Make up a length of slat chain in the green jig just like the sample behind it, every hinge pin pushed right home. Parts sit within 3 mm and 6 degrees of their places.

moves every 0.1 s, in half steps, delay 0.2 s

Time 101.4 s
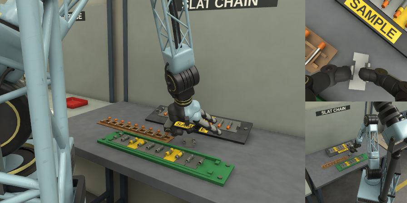C516 R535590457515586548598482503013t500480658i530621660m500516659r470624658e490429380

Ri500504496r500503497
R500506500
R498520499
R498532499
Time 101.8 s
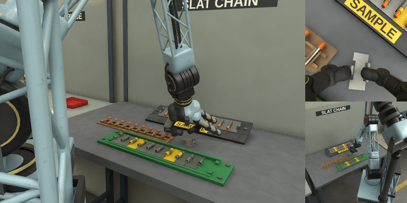C516 R535590457515586548598482503015t500480658i530621660m500518660r470622659e490429380

R498534499
R498526499501502498500
R498514499
hold
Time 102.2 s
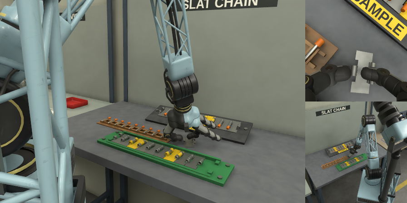C516 R535596457515586548598482503015t500480658i530622660m500518660r470622659e491431386

hold
hold
Rt500503500i500503497m500497500r500503498
Rt500505500m500495500
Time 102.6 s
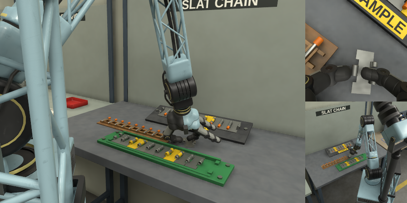C516 R535597457516586548598481502015t500480658i530622660m500518660r470622659e490432389

Rt500505500
Rt500504500m500495500
Rt500504500m500495500
Rt500501500m500499500
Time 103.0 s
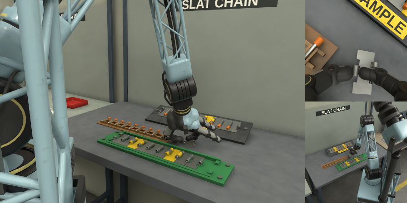C516 R534597457516586548598481502007t500484658i530621660m500514660r470624657e490432389

R500500500t500503497i500503498m500493495r500498502
Rt500509493i500499501m500484489r500493506
Rt500514490i500495504m500476483
Ri500492506r500492506
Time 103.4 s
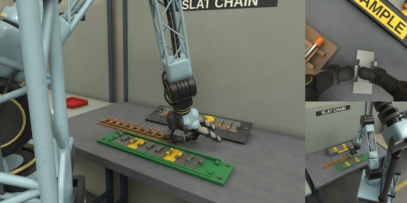C516 R535597457516586548598481502006t500484658i530622660m500513660r470624658e490432389

Rt500513492i500492506m500478487r500492506
Rt500510494i500492506m500483490r500492506
Rt500507496i500492505m500488494r500492505
Ri500492505m500488493r500492505
